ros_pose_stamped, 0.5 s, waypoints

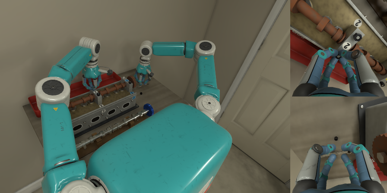R 488 -338 101, 0 0 -100, 86 50 0, 22, tips 0 -17 123, 17 0 123, 0 18 123, -17 0 123. L 525 -37 164, 0 1 -100, -99 12 0, 7, tips 0 10 123, 11 0 123, 0 -11 123, -10 0 122. Base. Camera -132 300 732, 52 -57 -64, -66 -74 12
right_pose: {position: {x: 0.4883, y: -0.3376, z: 0.1014}, orientation: {x: -0.499, y: -0.867, z: -0.001, w: 0.001}}
right_gripper: {position: 0.0216}
right_thumb: {thumb_x: 0.0000, thumb_y: -0.0174, thumb_z: 0.1233}
right_index: {index_x: 0.0172, index_y: 0.0000, index_z: 0.1230}
right_middle: {middle_x: 0.0000, middle_y: 0.0175, middle_z: 0.1232}
right_ring: {ring_x: -0.0171, ring_y: 0.0000, ring_z: 0.1228}
left_pose: {position: {x: 0.5250, y: -0.0370, z: 0.1640}, orientation: {x: -0.663, y: 0.749, z: 0.001, w: 0.003}}
left_gripper: {position: 0.0072}
left_thumb: {thumb_x: 0.0000, thumb_y: 0.0099, thumb_z: 0.1228}
left_index: {index_x: 0.0107, index_y: 0.0000, index_z: 0.1226}
left_middle: {middle_x: 0.0000, middle_y: -0.0107, middle_z: 0.1227}
left_ring: {ring_x: -0.0104, ring_y: 0.0000, ring_z: 0.1223}
base: {forward: 0.0000, left: 0.0000, turn_left: 0.000}

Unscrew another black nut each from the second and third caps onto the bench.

right_pose: {position: {x: 0.4785, y: -0.2941, z: 0.1871}, orientation: {x: -0.809, y: -0.588, z: -0.001, w: 0.000}}
right_gripper: {position: 0.0223}
right_index: {index_x: 0.0176, index_y: 0.0000, index_z: 0.1230}
right_middle: {middle_x: 0.0000, middle_y: 0.0172, middle_z: 0.1233}
right_ring: {ring_x: -0.0175, ring_y: 0.0000, ring_z: 0.1232}
left_pose: {position: {x: 0.5258, y: -0.0372, z: 0.1643}, orientation: {x: -0.955, y: 0.298, z: 0.000, w: 0.003}}
left_gripper: {position: 0.0000}
left_thumb: {thumb_x: 0.0000, thumb_y: -0.0131, thumb_z: 0.1068}
left_index: {index_x: -0.0211, index_y: 0.0000, index_z: 0.0968}
left_middle: {middle_x: 0.0000, middle_y: 0.0200, middle_z: 0.0971}
left_ring: {ring_x: 0.0202, ring_y: 0.0000, ring_z: 0.0977}
